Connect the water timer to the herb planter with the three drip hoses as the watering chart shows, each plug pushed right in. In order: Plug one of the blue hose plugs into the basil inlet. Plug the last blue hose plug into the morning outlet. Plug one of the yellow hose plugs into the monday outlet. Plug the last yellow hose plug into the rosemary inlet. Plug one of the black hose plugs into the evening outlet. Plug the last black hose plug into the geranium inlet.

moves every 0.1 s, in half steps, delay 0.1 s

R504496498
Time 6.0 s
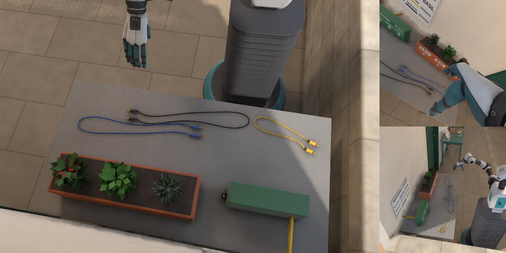C569 R452728407500600500486500401096t515488623i521606624m504606625r487607622l472604602e447719501

R504490498
R502476499e500514482
R502460499e502516468
R504444498e507512454
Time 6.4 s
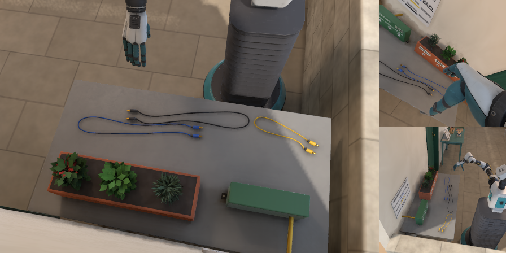C569 R452725407500600500486500401096t515488623i521606624m504606625r487607622l472604602e447720499

R505438497e511512444
R505438496e512496450
R503446496e509476473
R502450499e506466488
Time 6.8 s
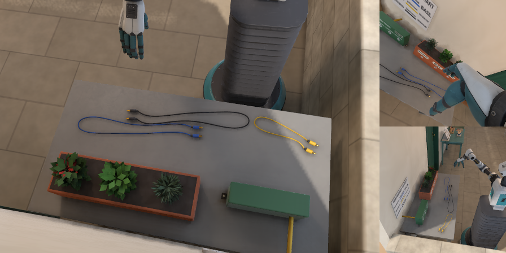C569 R452714407500600500485500401096t515488623i521606624m504606625r487607622l472604602e449722489

R502454499e503462496
R504454498e503460496
R504460498e499454512
R504472498e494452525
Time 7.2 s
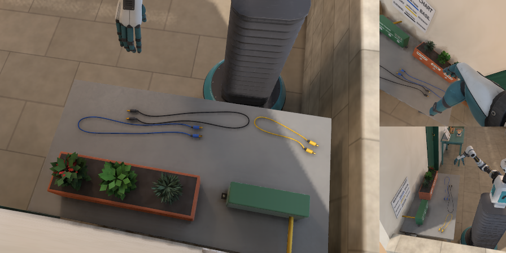C569 R452705407500600500486500401096t515488623i521606624m504606625r487607622l472604602e450715486

Re495470522
R504496498
hold
hold
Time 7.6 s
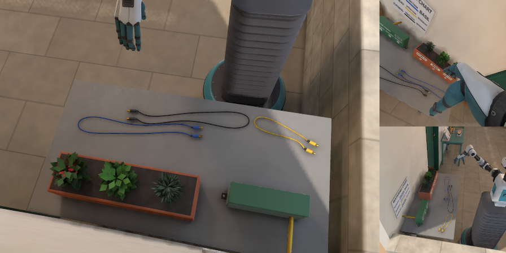C569 R452703407500600500486500401096t515488623i521606624m504606625r487607622l472604602e450710488

hold
hold
Ri499500500m500496500
Ri497500500m500476497r500484501l500495502
Ri496500500m501450480r500456492l502471507
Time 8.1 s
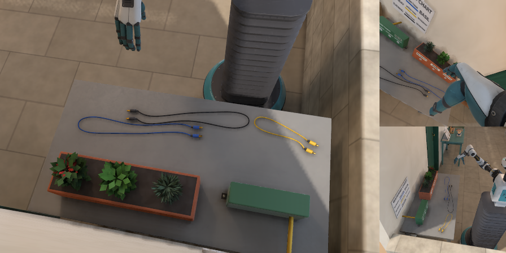C569 R452703407500600500486500401096t515488623i521606624m504605625r487607622l472604602e450710488

Ri495500500m502446456r502439465l506443491
Rm502468457r503454448l507443463
Rm501489475l504469455
Rr501497482l500493469
